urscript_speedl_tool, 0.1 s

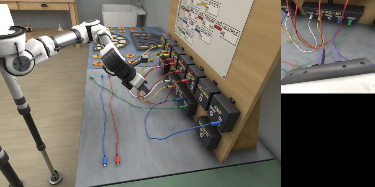R 36 443 657, 52 76 39, 61 -1 -79, 22. Base. Camera 574, 3 58 81, 100 -5 0

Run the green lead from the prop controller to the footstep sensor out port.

speedl(in_tool([-0.021, -0.213, -0.046, 0.41, -0.02, -0.56]), a=5)
rq_move(198)
set_base([0.000, 0.000, 0.00])
